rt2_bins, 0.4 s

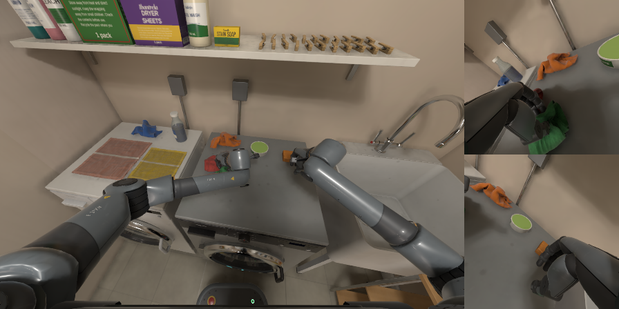R 559 -273 958, 1 1 -100, 100 -8 0, 28, tips 17 24 124, 26 69 125, 6 69 125, -15 69 121. L 620 27 885, 9 6 -99, -83 -54 -11, 17, tips 17 -32 122, 25 -65 123, 6 -67 123, -14 -64 121. Base. Head 0 46. Camera 130 0 1477, 70 0 -72, 0 -100 0

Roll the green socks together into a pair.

0 128 128 128 128 128 128 180 128 128 128 128 128 128 128 128 128 128 128 128 129 128 128 139 111 127 214 128 131 129 128 126 129 128 129 128 128 129 128 128 128 128 128 128
